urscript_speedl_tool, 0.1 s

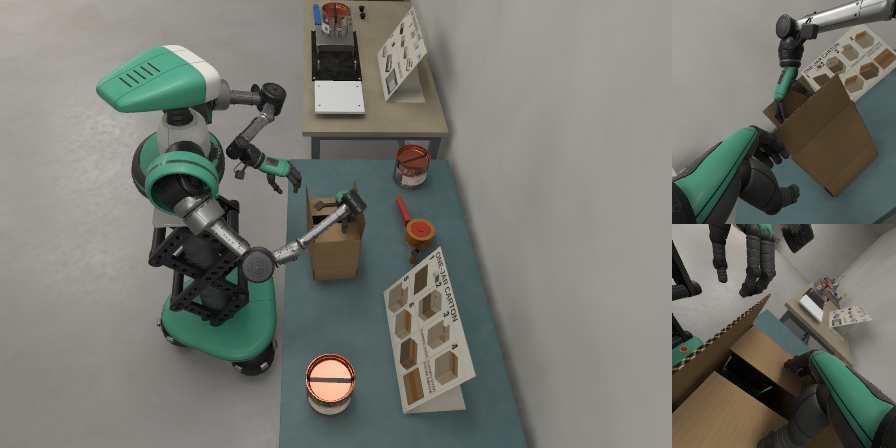R 67 1209 1043, 1 100 5, -13 -5 99, 96, tips 16 -13 122, 21 105 125, 4 106 125, -13 107 122, -28 104 102. L -120 1171 1120, 28 96 -3, -96 28 6, 38, tips 15 -20 124, 21 -74 125, 4 -74 125, -13 -74 122, -28 -76 110. Base. Camera 2209, 3 77 64, 100 -4 0

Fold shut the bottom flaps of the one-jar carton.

speedl(in_tool([0.002, 0.003, 0.013, -0.09, 0.01, 0.02]), a=5) # right
rq_move(19) # right
set_thumb([-0.040, 0.014, 0.000]) # right
set_index([0.000, 0.000, 0.000]) # right
set_middle([0.000, 0.000, 0.000]) # right
set_ring([0.000, 0.000, 0.000]) # right
set_little([0.000, 0.000, 0.000]) # right
speedl(in_tool([0.226, -0.044, 0.002, 0.00, 0.00, 0.00]), a=5) # left
rq_move(84) # left
set_thumb([0.000, 0.016, 0.000]) # left
set_index([0.000, -0.022, 0.001]) # left
set_middle([0.000, -0.037, 0.001]) # left
set_ring([0.000, -0.058, 0.001]) # left
set_little([0.012, 0.003, 0.001]) # left
set_base([0.000, 0.000, 0.00])
